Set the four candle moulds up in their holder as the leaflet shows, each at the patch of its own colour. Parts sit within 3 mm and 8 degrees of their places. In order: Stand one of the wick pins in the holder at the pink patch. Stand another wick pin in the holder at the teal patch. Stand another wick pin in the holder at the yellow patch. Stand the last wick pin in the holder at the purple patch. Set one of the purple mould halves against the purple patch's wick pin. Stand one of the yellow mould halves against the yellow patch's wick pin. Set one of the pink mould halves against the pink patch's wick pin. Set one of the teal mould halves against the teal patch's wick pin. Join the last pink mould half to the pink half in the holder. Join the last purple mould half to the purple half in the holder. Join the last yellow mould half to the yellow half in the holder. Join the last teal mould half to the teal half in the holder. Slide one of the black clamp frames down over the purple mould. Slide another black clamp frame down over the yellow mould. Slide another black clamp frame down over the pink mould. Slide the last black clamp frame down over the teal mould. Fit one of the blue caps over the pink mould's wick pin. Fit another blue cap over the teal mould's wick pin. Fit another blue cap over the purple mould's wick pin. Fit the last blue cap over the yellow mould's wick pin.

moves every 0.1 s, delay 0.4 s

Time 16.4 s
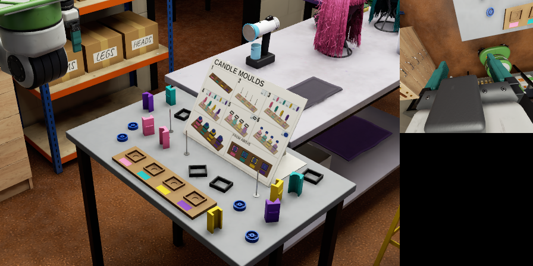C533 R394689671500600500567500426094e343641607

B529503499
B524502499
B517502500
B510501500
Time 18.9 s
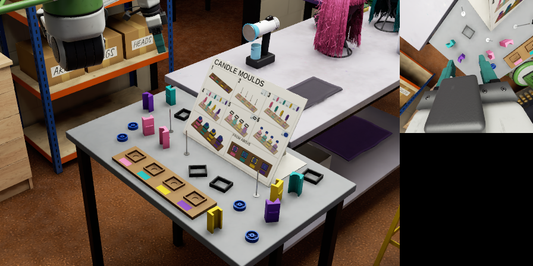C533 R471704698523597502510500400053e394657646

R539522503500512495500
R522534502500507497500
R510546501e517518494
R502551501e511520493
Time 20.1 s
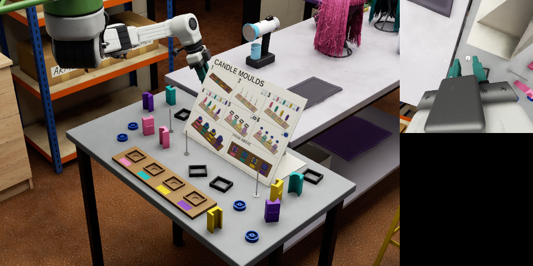C533 R510740701536593488469500405030e435673647

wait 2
R498508501500501500500
R497517502
R498523501
R500523500500500500470
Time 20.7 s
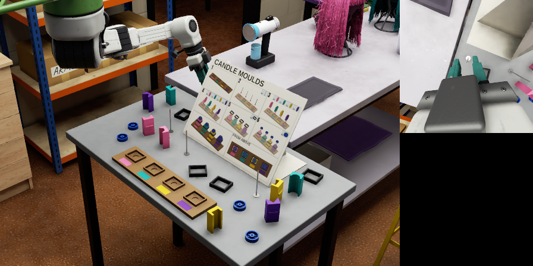C533 R510741701536593489469500405030e435674646

R500518500
R500512500
hold
R500501500
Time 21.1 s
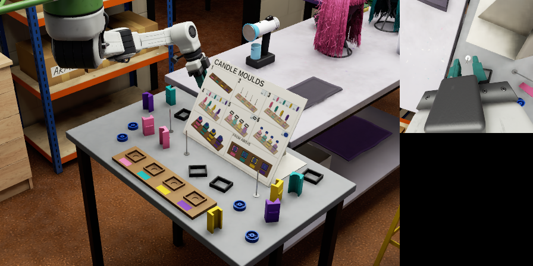C533 R509748701535593488468500405030e438676645

hold
hold
hold
hold
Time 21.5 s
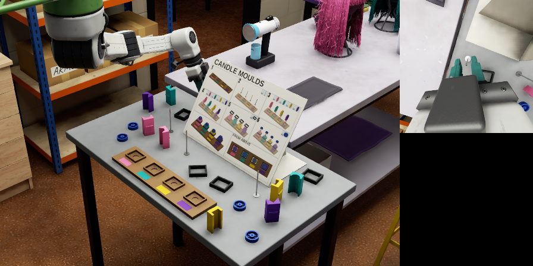C533 R509753702535593488469500405020e441678644

hold
hold
hold
hold
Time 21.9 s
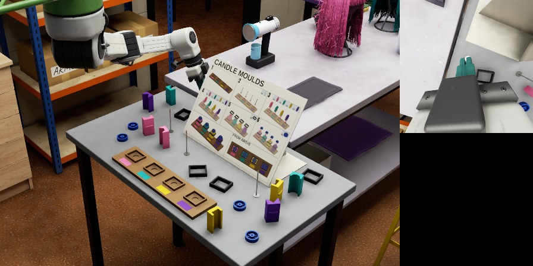C533 R509753702535593488469500405003e441678644

hold
R501499500
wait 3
R500486500
R499473499
R496465496
R492466490e468491507
R483470479
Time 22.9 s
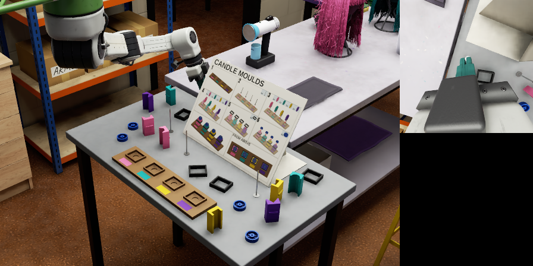C533 R509752702535593488469500405003e441677644

R474476467
R467480457
R464480453e439507487
R462480452e443504484
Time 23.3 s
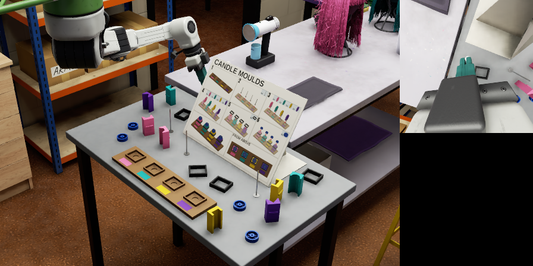C533 R508740700535593489469500405003e431674647

R462481451e447504481
R462486450e451507477
R461493450e453510473
R461503450e456514467
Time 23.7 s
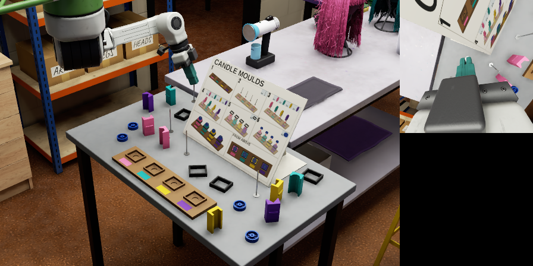C533 R495731684536593490469501405003e406677643

R462512451e458516462
R463518451e461517458
R463521452e463517454
R464525453e465515450
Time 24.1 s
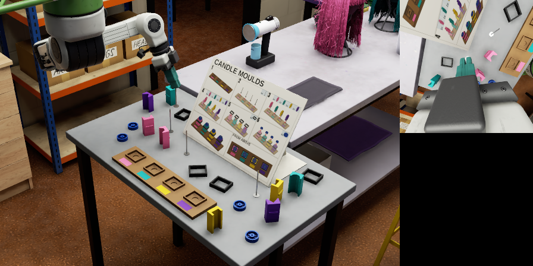C533 R480725664536593489469501405003e385680634

R465528456e468512448
R470528461e473509452
R475525468
R484518479
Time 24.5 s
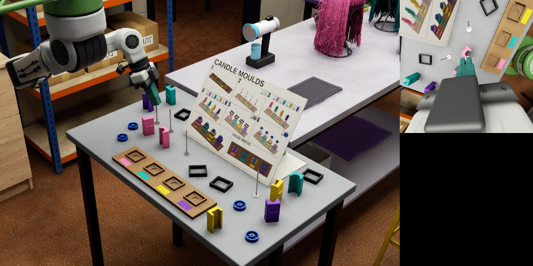C533 R464731643536593489469501405003e368687616

R491512488
R496507495
R498503498
hold
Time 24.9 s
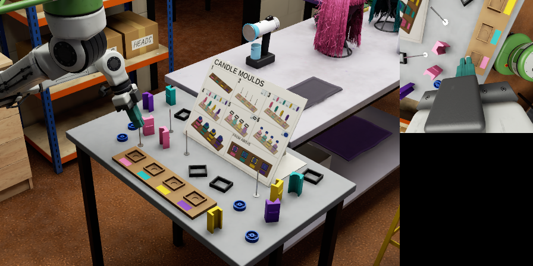C533 R451742627536593489469500405003e357691596

hold
hold
hold
hold
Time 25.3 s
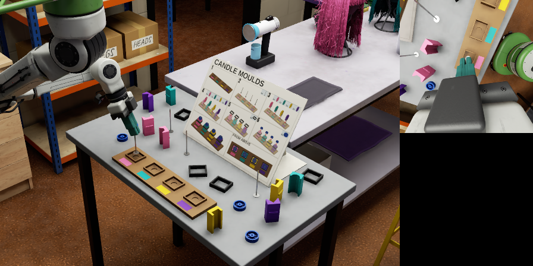C533 R449746624535593488469500405003e355691592

R499501500
R498503500
R498504500
R499505500
R500505500
R500505500
R500505500
